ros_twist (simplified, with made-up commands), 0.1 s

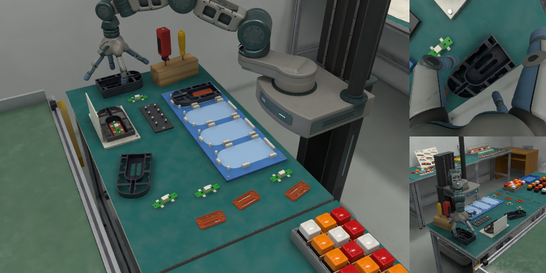R 550 -477 871, 0 0 -100, 3 -100 0, 107, tips 0 -63 157, 124 0 138, 0 63 158, -124 0 138. Base. Camera 913 941 1675, -37 -69 -62, -88 47 -1

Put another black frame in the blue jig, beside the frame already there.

twist: {linear: {x: -0.004, y: 0.003, z: -0.065}, angular: {x: 0.00, y: 0.00, z: -0.14}}
gripper: {position: 0.108}
thumb: {thumb_x: 0.000, thumb_y: 0.000, thumb_z: 0.000}
index: {index_x: 0.000, index_y: 0.000, index_z: 0.000}
middle: {middle_x: 0.000, middle_y: 0.000, middle_z: 0.000}
ring: {ring_x: 0.000, ring_y: 0.000, ring_z: 0.000}
cmd_vel: {linear: {x: 0.000, y: 0.000}, angular: {z: 0.00}}
